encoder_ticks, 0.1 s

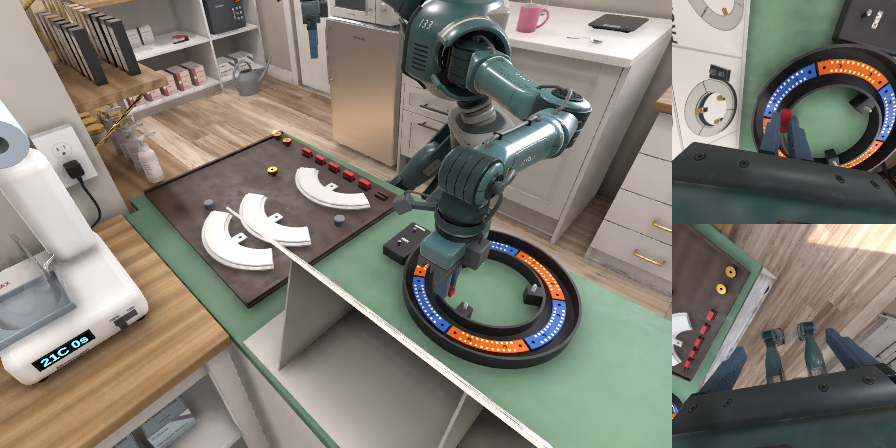R joints 119 18 -92 90 -62 97 -107, 415 -28 233, 0 0 -100, 0 -100 0, 110. L joints 92 103 -83 64 86 -98 -87, 216 740 80, 1 -1 -100, -74 -67 0, 12. Torso joints 303. Base. Camera 380 1133 559, 1 -76 -65, -100 4 -5
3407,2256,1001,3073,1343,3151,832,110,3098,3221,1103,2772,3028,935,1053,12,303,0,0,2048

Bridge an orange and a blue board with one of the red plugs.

3407,2256,1001,3073,1344,3152,832,110,3078,3169,1080,2626,3030,982,961,0,303,0,0,2048
